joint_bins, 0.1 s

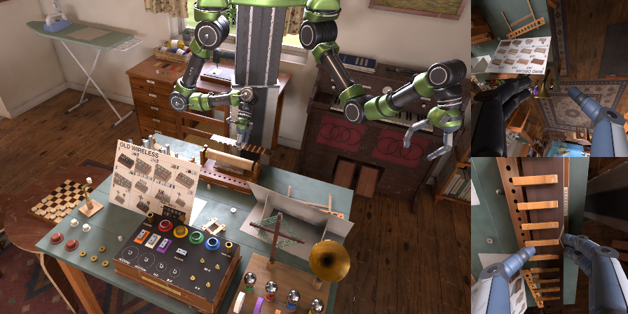R joints -71 -31 140 -41 -107 -98, 198 -79 207, -2 1 -100, -91 41 2, 39, tips 0 -29 145, 12 28 146, -12 27 147. L joints 24 54 89 -1 -111 -150, 658 435 535, 8 -31 -95, 66 73 -18, 58, tips 0 38 145, 12 -37 147, -12 -37 147. Torso joints 729. Base. Camera 1405 -209 1133, -77 6 -64, 5 100 3

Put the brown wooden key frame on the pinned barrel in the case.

125 121 123 130 134 139 48 128 128 128 128 128 128 128 128 128 128 128 128 128 128 128 118 128 128 128 128 128 128 128 128 128 128 128 128 128
